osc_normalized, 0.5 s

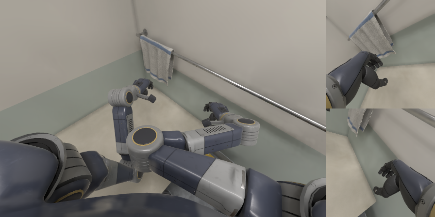R 438 -170 1043, 25 11 -96, 96 9 26, 44, tips 15 17 124, 21 76 125, 4 76 125, -13 77 121, -28 79 109. L 518 152 1082, 37 -10 -93, -92 9 -37, 44, tips 15 -17 124, 21 -76 125, 4 -76 125, -13 -77 122, -28 -78 110. Base. Head 9 54. Camera 106 11 1525, 57 9 -81, 15 -99 0

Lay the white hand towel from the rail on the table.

[0.000, 0.003, 0.001, 0.000, 0.000, 0.000, 0.08, 0.000, 0.000, 0.000, 0.000, 0.000, 0.000, 0.000, 0.000, 0.000, 0.000, 0.000, 0.000, 0.000, 0.000, 0.000, 0.000, 0.000, 0.000, 0.000, 0.000, 0.000, 0.09, 0.000, 0.000, 0.000, 0.000, 0.000, 0.000, 0.000, 0.000, 0.000, 0.000, 0.000, 0.000, 0.000, 0.000, 0.000, 0.270, 0.014, 0.283, 0.000, 0.000]
